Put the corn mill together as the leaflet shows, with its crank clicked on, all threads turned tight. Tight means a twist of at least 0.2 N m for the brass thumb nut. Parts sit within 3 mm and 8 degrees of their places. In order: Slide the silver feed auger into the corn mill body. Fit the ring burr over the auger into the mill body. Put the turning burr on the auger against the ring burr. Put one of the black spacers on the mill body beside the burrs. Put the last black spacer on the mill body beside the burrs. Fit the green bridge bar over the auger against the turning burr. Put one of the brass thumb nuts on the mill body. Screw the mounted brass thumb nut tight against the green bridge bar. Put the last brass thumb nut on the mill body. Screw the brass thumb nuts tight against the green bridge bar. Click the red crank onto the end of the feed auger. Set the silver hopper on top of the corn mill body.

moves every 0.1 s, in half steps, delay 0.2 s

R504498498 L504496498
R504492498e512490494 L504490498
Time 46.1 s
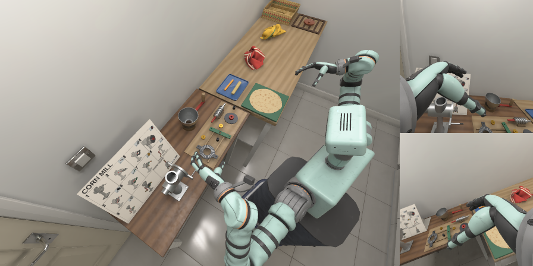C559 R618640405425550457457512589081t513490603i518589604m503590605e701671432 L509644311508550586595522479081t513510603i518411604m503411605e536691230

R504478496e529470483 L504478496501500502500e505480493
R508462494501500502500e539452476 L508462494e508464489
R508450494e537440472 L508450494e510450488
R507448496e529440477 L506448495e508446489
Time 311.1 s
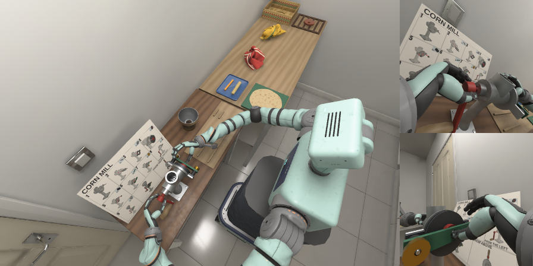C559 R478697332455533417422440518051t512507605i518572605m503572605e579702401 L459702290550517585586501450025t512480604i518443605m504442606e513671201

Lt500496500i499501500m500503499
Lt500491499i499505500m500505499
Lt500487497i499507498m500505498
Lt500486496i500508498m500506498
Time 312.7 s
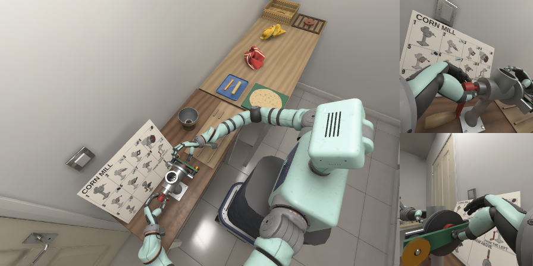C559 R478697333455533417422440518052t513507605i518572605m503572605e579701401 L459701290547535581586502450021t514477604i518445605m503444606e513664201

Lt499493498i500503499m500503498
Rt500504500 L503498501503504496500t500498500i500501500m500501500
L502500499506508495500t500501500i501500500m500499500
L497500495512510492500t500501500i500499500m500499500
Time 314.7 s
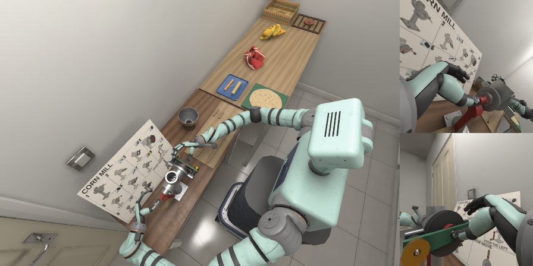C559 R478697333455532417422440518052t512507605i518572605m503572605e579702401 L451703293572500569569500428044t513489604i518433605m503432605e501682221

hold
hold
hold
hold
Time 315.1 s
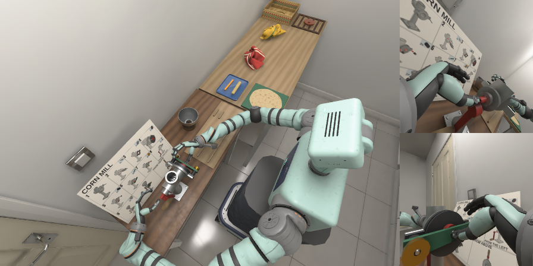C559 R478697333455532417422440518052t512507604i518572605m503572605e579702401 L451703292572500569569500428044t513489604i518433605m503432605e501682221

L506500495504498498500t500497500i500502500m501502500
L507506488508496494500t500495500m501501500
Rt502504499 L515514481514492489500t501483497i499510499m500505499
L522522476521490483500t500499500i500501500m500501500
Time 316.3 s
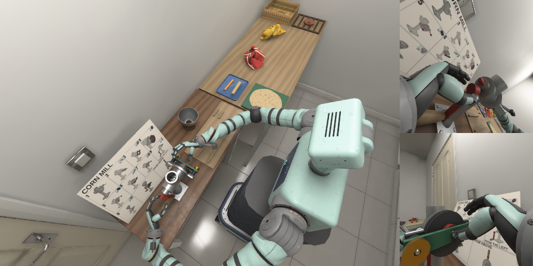C559 R478697333455532417422440518052t513507604i518572605m503572605e579702401 L459710289561470574578501437036t513485604i518436606m503436605e510693214

hold
L503496501
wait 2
L504498503t500497500i500503500m500503500
L504496505t500495500i500506500m500505500
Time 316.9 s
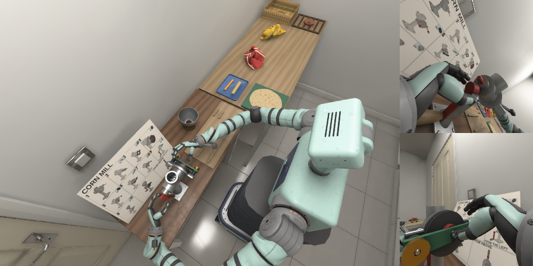C559 R478697333455532417422440518052t513507605i518572605m503572605e579702401 L460710290561470574578501437037t513485604i518436606m503436605e510693214

Lm500505500
Lt500496500i500506500m500505500
Lt500496500i500505500m500505500
Lm500505500
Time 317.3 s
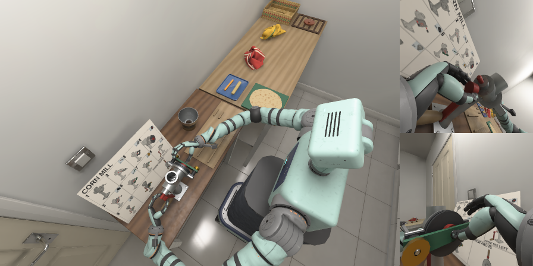C559 R478697333455532417422440518052t513507605i518572605m503572605e579702401 L460710291561470574577501437029t513482604i518441606m503440605e510693214

Lt500496500i500504499m500501500
Lt501485496i500511496m500503498
L500498496t502475491i499517494m500506497
L497496490t503472489i499518493m500508496
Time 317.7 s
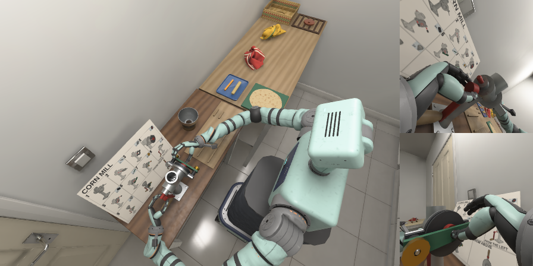C559 R478697333455532417422440518052t513507604i518572605m503572605e579702401 L460710291561471574577501437024t513480605i518444606m503444606e510693214

L492496484498498501500t503472488i499519492
L488496479494496505500t503471487i499521491m501509496
L486494476486494509500t502472488
Rt501503500 L485490474480492514500t502473489
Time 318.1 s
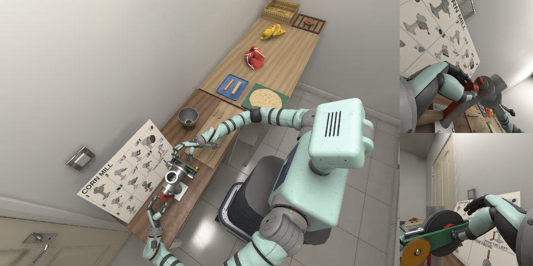C559 R478697333455532417422440518052t513507604i518572605m503572605e579702401 L459709289560471574578501437020t514477604i518445605m503445604e510693214

L487488477475492517500t502474489i500520492m500508497
L489486481473490518500t502475490
L494478487475490517500t501481494i500514496m500506498
L499470494478492515500t502482494i498513496
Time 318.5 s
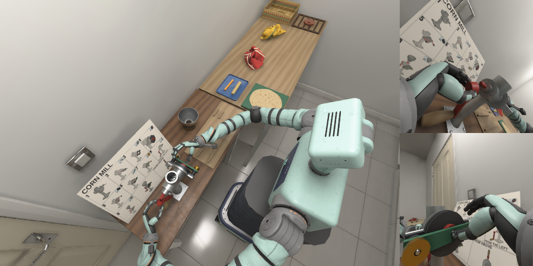C559 R478697333455532417422440518052t513507604i518572605m503572605e579702401 L456708284559487580581501441020t513477604i517445605m503445605e510686210

L503468501484494512500t503481493i498514495
L505472506488496508500t503479493i499515495
L505480506494498505500i499516494m501507497
Rt500504500 L505486502
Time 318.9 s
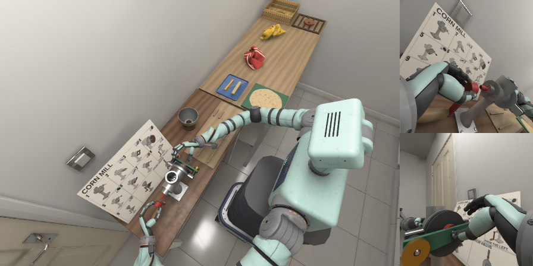C559 R478697332455533417422440518052t513507604i518572605m503572605e579702401 L454705283554507584584501446021t512478604i518445605m503444605e512676204

L504492500
Lt504477492i499516494
Lt504475491i499517494
Lt504474490m501507497
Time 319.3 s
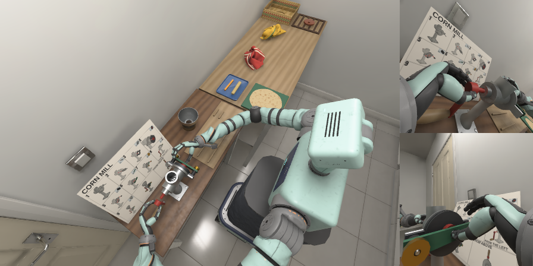C559 R478697332455532417422440518052t513507604i518572605m503572605e579702401 L455702284553510584585501447021t512478604i518445605m503445605e512673203

hold
L504496503497502499500
Rt500505500 L505494506496502495500
L505494506495504494500
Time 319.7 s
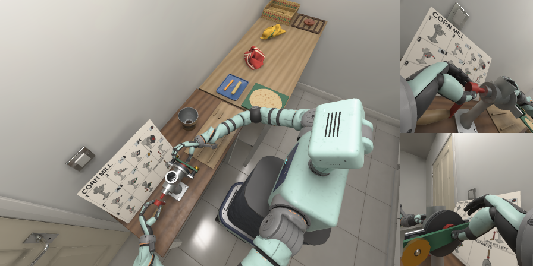C559 R478697332455532417422440518052t513507604i518572605m503572605e579702401 L455702284553510584585501447021t512478604i517445605m504444604e512673203

L506496508493504495500
L506496508t505474490i500518493m500508497
L506496508497502499500
L506494508496502502500
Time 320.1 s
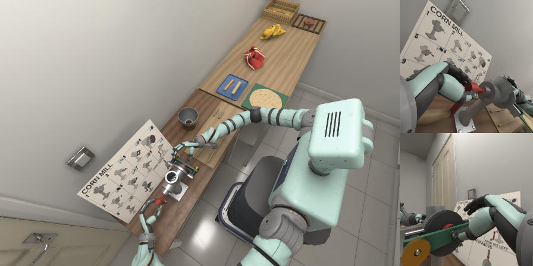C559 R478697332455532417422440518052t513507604i518572605m503572605e579702401 L456702285555512583583495445021t512478604i517445605m504444604e511672204

L508494507495500503500
L508492507493500504500
L507492505492500506500
L505492506492500506500
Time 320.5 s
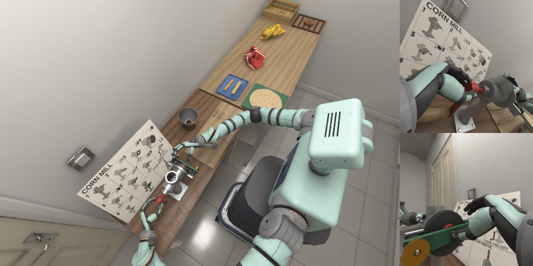C559 R478697332455532417422440518052t513507604i518572605m503572605e579702401 L456702287556514582583494444020t513478604i519445605m503444604e511670204

L504492505493500504500
L504494503
hold
hold
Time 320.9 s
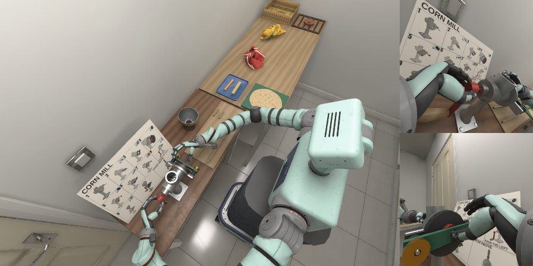C559 R478697332455532417422440518052t513507604i518572605m503572605e579702401 L457702288555521581583494445020t512478604i519446605m503444604e511667203

hold
Rt500506500
hold
R501496497 L505496502
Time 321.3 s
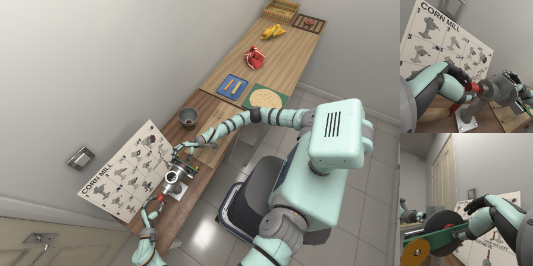C559 R478697332455532417422440518052t513507604i518572605m503572605e579702401 L457702288555521581583494445020t512478604i519446605m503444604e511667203

R497496495 L507496505
R496496493 L507496505
R497498490 L505496506
R497498488t501507501 L506496508
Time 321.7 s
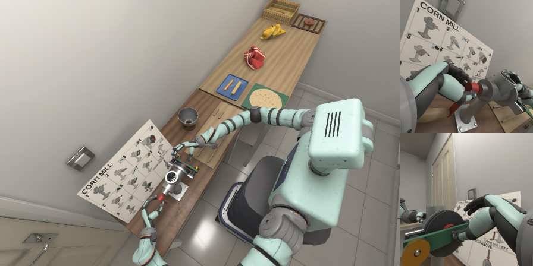C559 R478697332455532417422440518053t512506604i518572605m503572605e579701401 L458702289555521581583494445020t512478604i519446605m503444604e511667203

R495498489t502507501 L509496509t506473489i498518493
R494500487t502508501 L509496509
R496500487 L510496511t506472488i499518493
Rt503510500 Lt506471488
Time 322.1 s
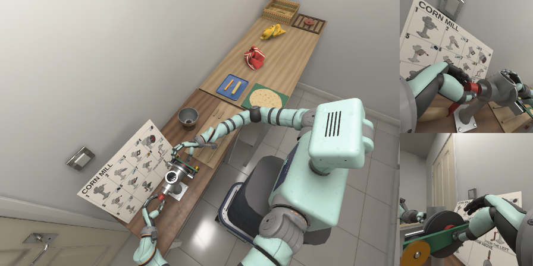C559 R478697332456533417422440518054t511505604i518572605m503572605e578701401 L458702289555522581583494445020t513478604i518446605m503445604e511667203

Li499519493
Rt503511500
hold
Rt504511500 Lt503474488i500517493m501509497
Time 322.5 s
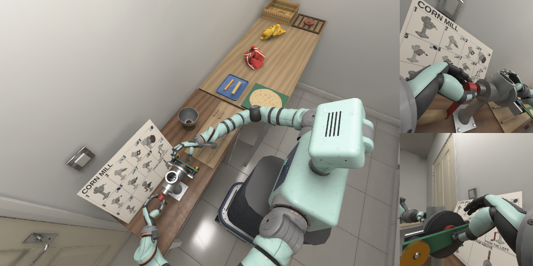C559 R478697332456533417422440517054t512505604i518572605m503572605e578700401 L459701290555522581583494445018t515476603i519448604m503444604e511667203

Rt504512500 L506502504t502479492i500513495m501507498
L507502501506500499500t500492498i500505498m500503499
R497500488 L508500498512498497500t499501500i499500500m499500500
R497500490t504513500 L507500496515498495500m500500499
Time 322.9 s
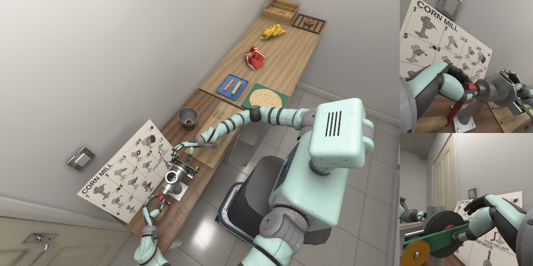C559 R478697332456533417422440517054t512505604i518572605m503572605e578700401 L459701290555522581583494445017t516476603i518447604m503444604e511667203

R499498494 L507502496519498493500m500501500
Rt503513500 L507504496520498495500t500499500
R500496496 L505504497518498496500t498496500i501503499m501501500
Rt502513500 L505502497513498496500t499485496i500510497m501505498
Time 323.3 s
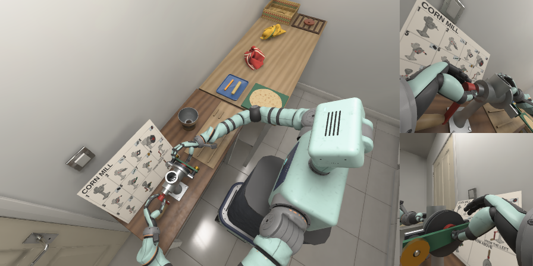C559 R478697332456533417422440517053t513506604i518572605m503572605e578700401 L459701290554511583584497446021t515477603i517445605m502442604e512672203

L505500497509500496500t500476491i500516494m501508497
L505500497504500498500t501477491i499516494m501509497
Lt501481493i499515495m501510497
Lt501484495i499513496
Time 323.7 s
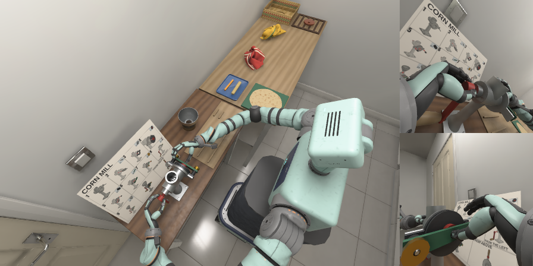C559 R478697332456533417422440518052t513507605i518572605m503572605e578701401 L459701290553500585585500447018t514474603i518445605m503441605e513676203

R499496494 Lt501487496i499511497m501507498
Rt502511499 Lt501490497i499508498m500506499
Lt500494498i499506498m500504499
Rt501511499 Lt500496499i500504499m500503499
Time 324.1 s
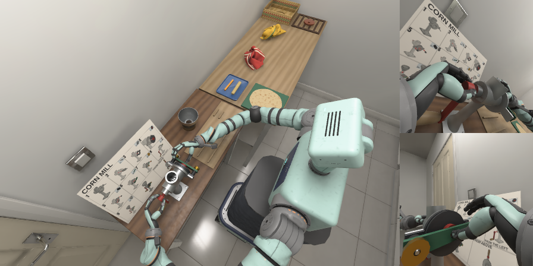C559 R478697332456533417422440518052t513507605i518572605m503572605e578701401 L459701289553500585585500447018t515474603i518446605m503441605e513677203

Rt501510500 L508500498t500499500i500501500m500501500
L511498495t500501500i501500500m500499500
L511498495i500500499
Li500501499
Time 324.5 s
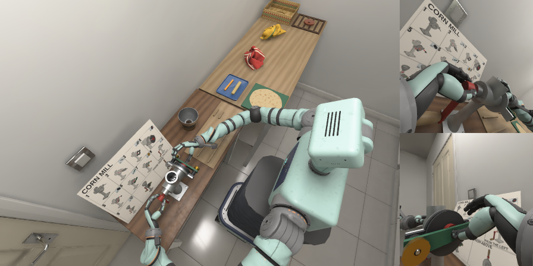C559 R478697332455533417422440518051t513507605i518572605m503572605e579701401 L460701289553500585585500447020t515474604i518444605m503440605e513676203

L508498498
L507498496i499503500m501503499
Li499504500m501504499
Li499505499
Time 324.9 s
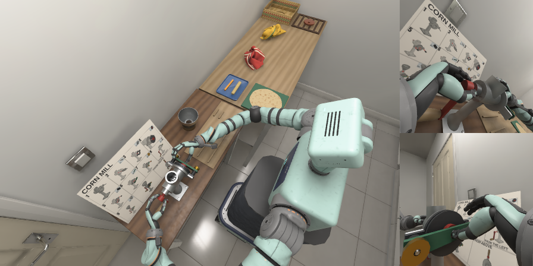C559 R478697332455533417422440518052t513507605i518572605m503572605e579701401 L461701289553500585585500447024t515475603i519441605m503437606e514676202

Rt501510499 Li499506499m501506498
Li499507499
Li499507499m500507498
Li499507498m500507498
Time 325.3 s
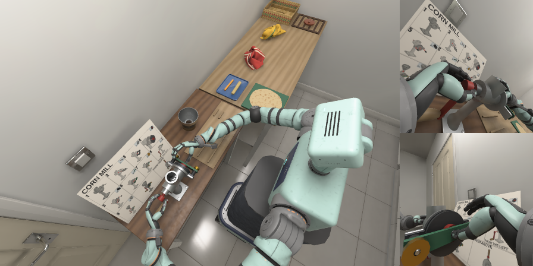C559 R478697332456533417422440518052t513507605i518572605m503572605e579701401 L461701289553500585585500447024t515475603i519441605m503436606e514676202

Rt501510500 Li499507498m500508498
Li499508498
Lm500508498
Lm500509498
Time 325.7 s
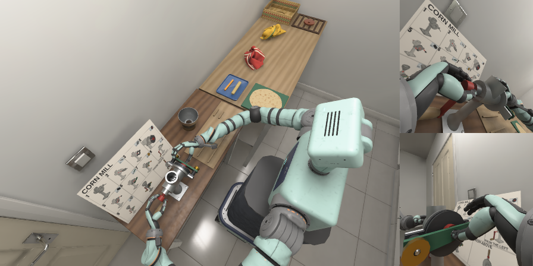C559 R478697332456533417422440518052t513507604i518572605m503572605e579701401 L460701289553500585585500447023t515475603i519442605m503437605e514676202

hold
Li498508498m501509498
Lm501509498
L507500496500502500500
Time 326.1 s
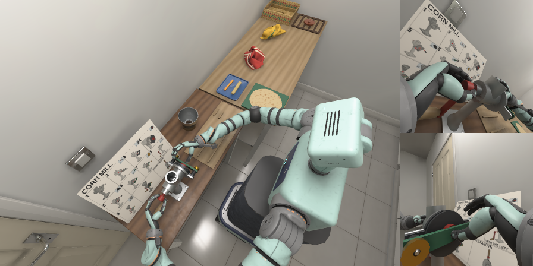C559 R478697332455533417422440518052t513507604i518572605m503572605e579701401 L460701289553500585585500447022t515475603i519443605m503438605e514676202

L507500496499508498500i499509498m501510498
L505500497499514498500
Rt500511500 L505500496500520500500
L503500496500524500500m500510497
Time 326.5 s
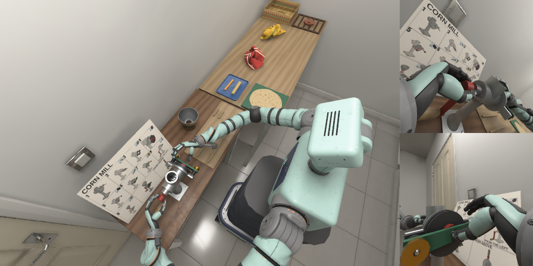C559 R478697332455533417422440518052t513507604i518572605m503572605e579701401 L460701289555500584584500445022t515475603i518443605m503438605e513676203

L504502498499526498500
L504500498497528499500
L503500496498530501500m501510497
L504500498500530500500
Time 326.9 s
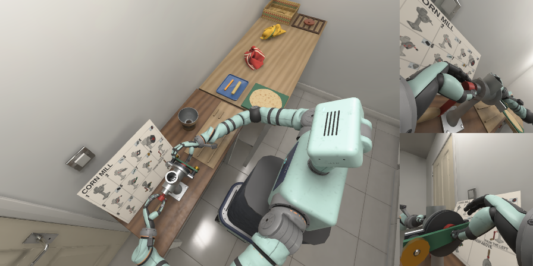C559 R478697332456533417422440518052t513507605i518572605m503572605e579701401 L460701289568500574574500432022t515475603i518444605m503439605e508678208

L504502498499528498500i500508498
L504502498500526500500
L505500497498522501500
L505500497497516499500
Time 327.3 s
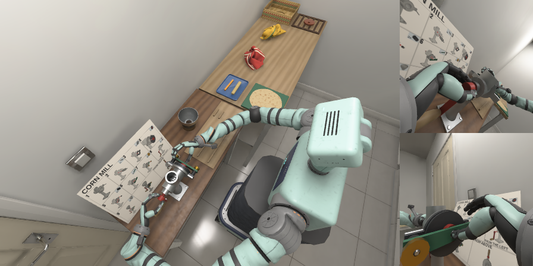C559 R478697332456533417422440518052t513507605i518572605m503572605e579701401 L459701289581500558558500419022t515476604i518444605m503439605e501680218

L507500496499512498500
hold
Rt500510499 Lt499498500
Li498506498
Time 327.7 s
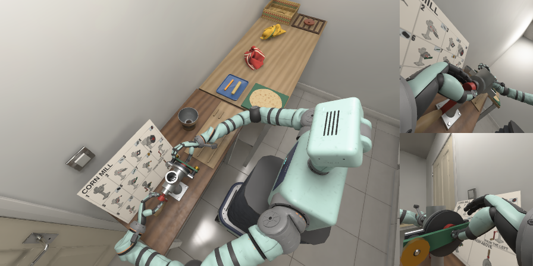C559 R478697332455533417422440518052t513507605i518572605m503572605e579702401 L458701289588500548548500412022t515477604i519445605m504440605e498681226

Lt499497500m500509498
L509500496t499497499
Li499506498
R500496496 Lt499497499
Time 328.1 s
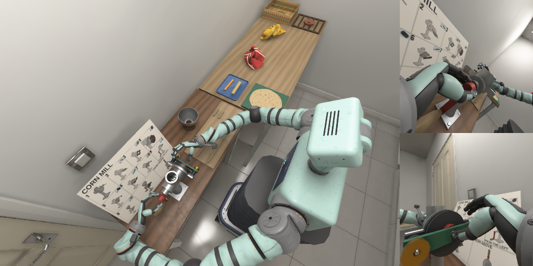C559 R478697332455533417422440518052t513507604i518572605m503572605e579702401 L458701289588500548548500412022t515477604i518445605m504440605e497681226

Rt500510500 L507500496502506504500t499497499i499506498
L505500497504512509500
L506500499506514513500t499496499
L504500500507512514500
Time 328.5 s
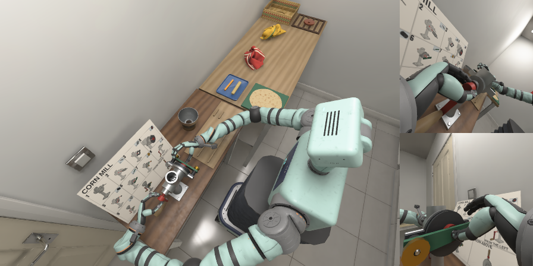C559 R478697332455533417422440518052t513507604i518572605m503572605e579702401 L458701288589500546546502411022t515476604i518444605m503440605e497681228

L502502499505508511500i500505498
L498500501t499496498
Rt500510500 L495502503500496500500t499495498i500505499
L490502503498490496500m500506498
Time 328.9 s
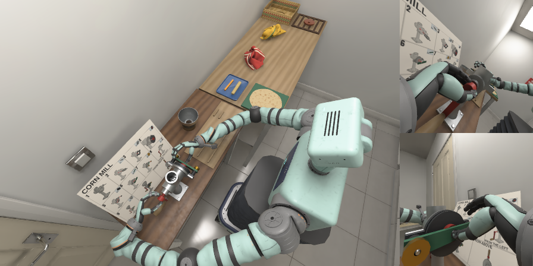C559 R478697332455533417422440518052t512507604i518572605m503572605e579702401 L458701289592506540539510408021t515477604i518445604m503441605e494682235

L489504501497480493500t497497500i499499501m500505499
Rt501509500 L487504502496470491500t497492499i499499500m500501500
Rt502509500 L489504501496466491500t497493499
L493502499496466491500t498498500i500495501m500495501
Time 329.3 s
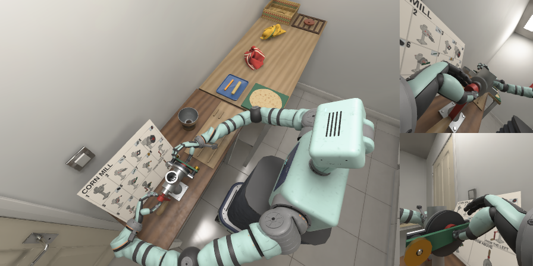C559 R479697332455533417422440518051t511508605i518572605m503572605e579701401 L456702289588505546546508412021t516480604i518448604m503446603e495682233

L498500501496472491500
L502498499498480492500t499500501
L504498498500488496500
L504498500500494500500
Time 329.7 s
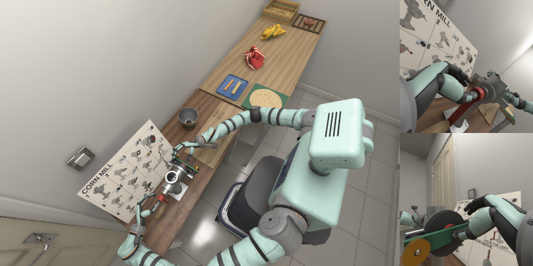C559 R478697332455533417422440518052t512507605i518572605m503572605e579701401 L453702290576501565565501424024t513480604i517443605m503443605e501682221

L504498503
hold
Rt501509499
Lt499499499
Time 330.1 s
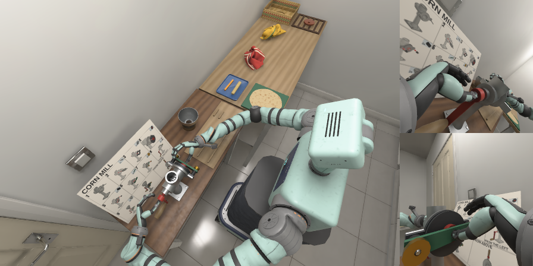C559 R478697332456533417422440518052t512507605i518572605m503572605e579701401 L453702289572500569569500428025t513480605i517442605m503442605e502682218

R497496495 L506498504
R496496493 L508498507
R495496489t502510500 L511498513t499498499
R494498487 L512498516
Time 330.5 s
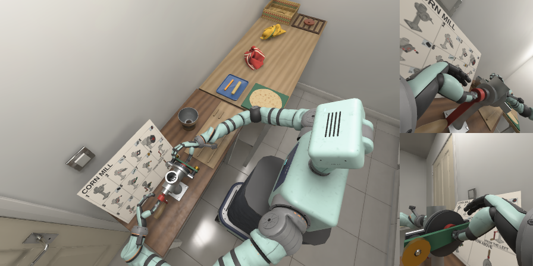C559 R478697332455533417422440518053t512506604i518572605m503572605e578701401 L453702290572500569569500428025t513480605i517442605m503442605e503682218

R493498486 L513498518
R491498482 L515500522t500495500
R490500480t503513501 L519500524
R492502479 L520500528t501493500
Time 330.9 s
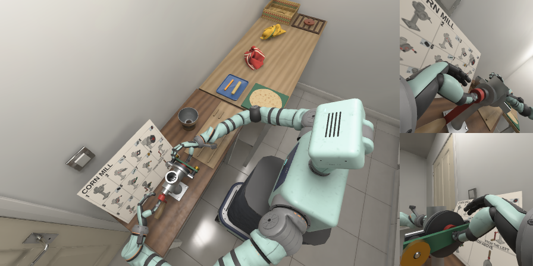C559 R478697332456533417422440517054t512504604i518572605m503572605e578700401 L453702290572500569569500428028t512482604i517442605m503442605e503682218

R491502478t504515501 L521500530
R503496501500500500500t504516501 L503496501500500500500t501491500
hold
R499496498t504514500 Lt501492500
